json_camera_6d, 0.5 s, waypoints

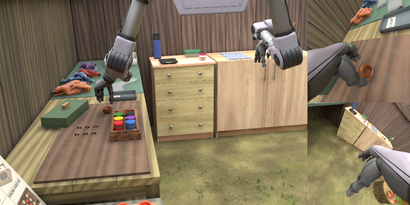R 572 -214 1701, 5 95 31, 4 -32 95, 96, tips 15 -12 123, 26 105 124, 5 106 125, -16 106 122, -40 102 103. L -259 -10 1729, 5 95 31, 77 16 -62, 66, tips 15 -6 124, 24 -88 126, 5 -88 125, -11 -40 67, -27 -38 59. Base. Camera 600, -5 -95 -31
{"right": {"position": [0.572, -0.214, 1.701], "rotation": [-0.998, 0.037, 0.052, 0.038, -0.316, 0.948], "gripper": 0.096, "thumb": [0.015, -0.012, 0.123], "index": [0.026, 0.105, 0.124], "middle": [0.005, 0.106, 0.125], "ring": [-0.016, 0.106, 0.122], "little": [-0.040, 0.102, 0.103]}, "left": {"position": [-0.259, -0.010, 1.729], "rotation": [0.639, -0.270, 0.721, 0.768, 0.163, -0.619], "gripper": 0.066, "thumb": [0.015, -0.006, 0.124], "index": [0.024, -0.088, 0.126], "middle": [0.005, -0.088, 0.125], "ring": [-0.011, -0.040, 0.067], "little": [-0.027, -0.038, 0.059]}, "base": [0.000, 0.000, 0.000]}

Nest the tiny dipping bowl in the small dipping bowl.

{"right": {"position": [0.572, -0.214, 1.700], "rotation": [-0.998, 0.038, 0.052, 0.038, -0.316, 0.948], "gripper": 0.096, "thumb": [0.015, -0.012, 0.123], "index": [0.026, 0.105, 0.124], "middle": [0.005, 0.106, 0.125], "ring": [-0.016, 0.106, 0.122], "little": [-0.040, 0.102, 0.103]}, "left": {"position": [-0.255, 0.022, 1.739], "rotation": [0.638, -0.270, 0.721, 0.768, 0.163, -0.619], "gripper": 0.067, "thumb": [0.015, -0.006, 0.124], "index": [0.025, -0.088, 0.126], "middle": [0.005, -0.087, 0.125], "ring": [-0.011, -0.040, 0.067], "little": [-0.027, -0.038, 0.059]}, "base": [0.000, 0.000, 0.000]}
